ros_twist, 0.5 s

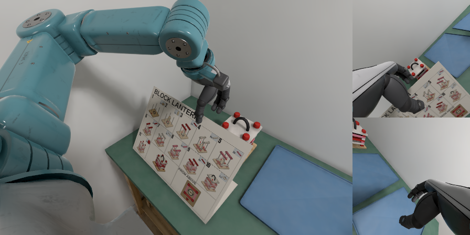R 492 -396 265, 0 0 -100, 98 18 0, 50, tips 15 14 124, 24 79 125, 6 79 125. L 415 230 336, -10 2 -99, -99 6 10, 60, tips 15 -9 124, 21 -84 126, 4 -84 125. Base. Head 44 41. Camera 115 58 614, 54 52 -66, 69 -72 0

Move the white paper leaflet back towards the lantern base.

right_twist: {linear: {x: 0.000, y: 0.000, z: 0.000}, angular: {x: 0.00, y: 0.00, z: 0.00}}
right_gripper: {position: 0.050}
right_thumb: {thumb_x: 0.000, thumb_y: 0.000, thumb_z: 0.000}
right_index: {index_x: 0.000, index_y: 0.000, index_z: 0.000}
right_middle: {middle_x: 0.000, middle_y: 0.000, middle_z: 0.000}
left_twist: {linear: {x: -0.076, y: -0.119, z: 0.025}, angular: {x: -0.02, y: -0.19, z: 0.10}}
left_gripper: {position: 0.060}
left_thumb: {thumb_x: 0.000, thumb_y: 0.000, thumb_z: 0.000}
left_index: {index_x: 0.000, index_y: 0.000, index_z: 0.000}
left_middle: {middle_x: 0.000, middle_y: 0.000, middle_z: 0.000}
cmd_vel: {linear: {x: 0.000, y: 0.000}, angular: {z: 0.000}}
head: {pan: 0.00, tilt: 0.00}
